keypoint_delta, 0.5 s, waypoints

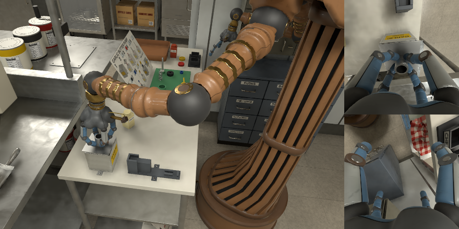R 409 827 1650, -8 100 5, -25 -7 97, 195, tips 0 -110 179, 109 0 179, 0 109 179, -109 0 179. L -275 781 727, -8 99 -6, 55 -1 -84, 27, tips 0 20 178, 22 0 178, 0 -26 178, -25 0 179. Base. Camera 926, 2 65 76, 100 -4 0

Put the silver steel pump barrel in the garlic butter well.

R500500500 L508503506491499513507499488t499475484i464500475m498539473r539500474 B500500500
